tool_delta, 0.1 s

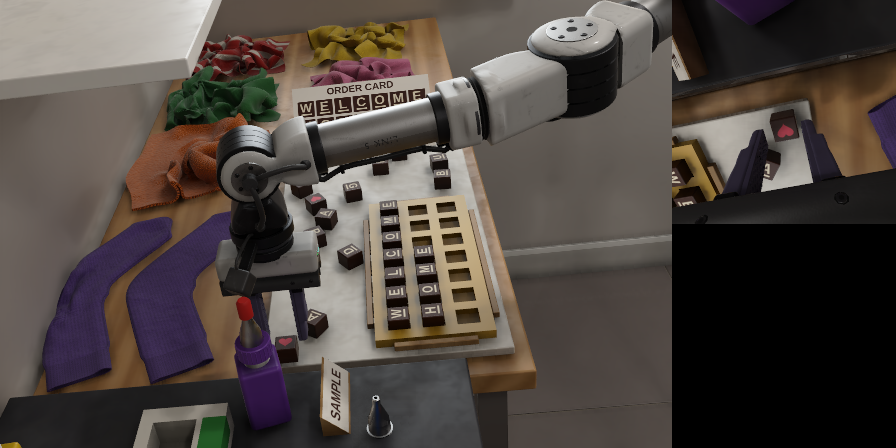R -140 617 747, 0 100 -1, -100 0 0, 34. Camera 671, -7 54 84, 99 12 0

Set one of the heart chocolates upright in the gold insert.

R499501512500500500500
